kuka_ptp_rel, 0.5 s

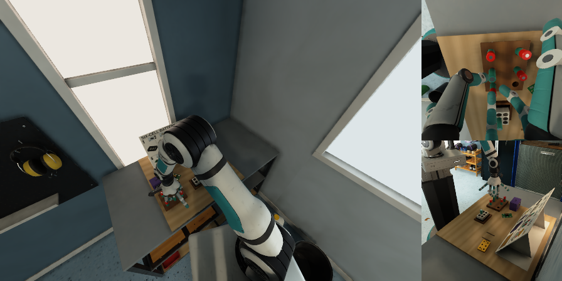R joints -37 41 111 0 28 71, 447 295 909, 0 0 -100, 83 -56 0, 30, tips 0 -23 147, 112 -36 130, 14 19 147, -14 18 147, -113 -37 129. Torso joints 790. Base. Camera 22 170 1739, 69 -17 -70, -23 -97 0

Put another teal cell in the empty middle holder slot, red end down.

PTP_REL {A1 -0.12, A2 3.44, A3 -1.02, A4 0.00, A5 -2.43, A6 0.11}
GRIP(19.3)
SET_thumb({thumb_x 0.0, thumb_y 5.1, thumb_z 0.0})
SET_middle({middle_x -4.2, middle_y -5.0, middle_z -0.4})
SET_ring({ring_x 3.1, ring_y -4.1, ring_z 0.0})
